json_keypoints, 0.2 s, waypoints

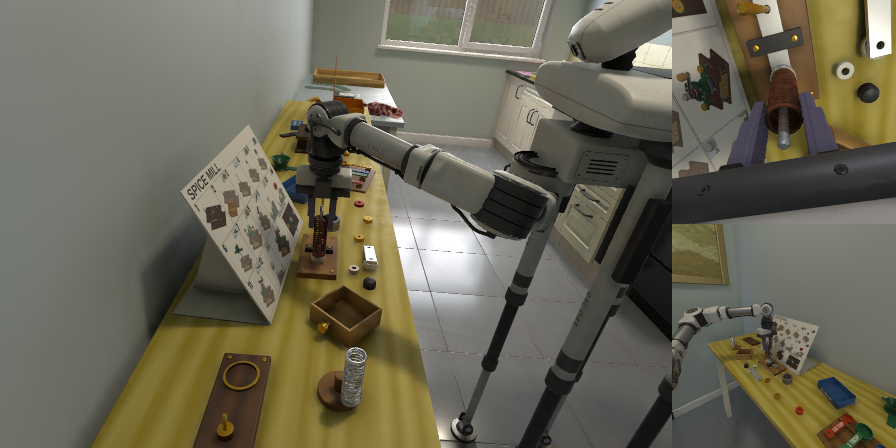R 708 85 976, 0 0 -100, -100 -4 0, 30. Camera 664 874 1402, 1 -88 -48, -99 -6 8
{"arm": {"points": [708.5, 84.7, 1096.1, 733.0, 85.7, 976.0, 683.2, 84.0, 976.2]}}

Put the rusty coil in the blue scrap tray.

{"arm": {"points": [708.5, 84.7, 1126.2, 718.3, 85.1, 1006.2, 698.3, 84.4, 1006.2]}}
